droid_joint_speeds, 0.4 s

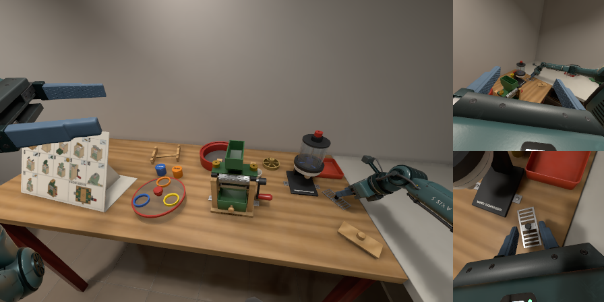R joints 57 47 -58 56 -93 53 -35, 641 -376 933, 48 30 -82, 53 -85 0, 42. L joints 32 37 36 137 -74 87 -4, 328 232 1353, 55 -83 -7, -83 -54 -12, 110. Torso joints 488. Base. Camera 117 12 1435, 82 11 -56, 14 -99 0

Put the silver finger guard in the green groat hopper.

[-0.01, -0.01, 0.00, -0.02, 0.01, -0.01, -0.02, 0.62, 0.00, 0.00, 0.00, 0.00, 0.00, 0.00, 0.00, 0.00, 0.000, 0.000, 0.000, 0.000]
